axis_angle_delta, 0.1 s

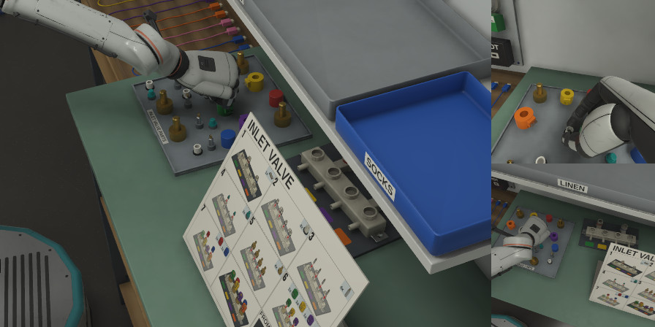R 718 16 39, 7 43 -90, 100 -8 4, 0, tips 21 51 177, 23 83 179, 9 62 100, -14 57 89, -30 57 80. Base. Camera 508 -1412 1130, 14 72 -68, 98 -21 -3

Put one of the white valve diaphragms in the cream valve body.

position: 0.1 -0.1 2.0; rotation: -0.07 0.02 -1.00 7.1; thumb: 0.1 1.1 -0.3; index: 0.1 -1.0 -0.3; middle: 0.0 0.0 -0.4; ring: 0.0 0.1 -0.4; little: 0.0 0.1 -0.3
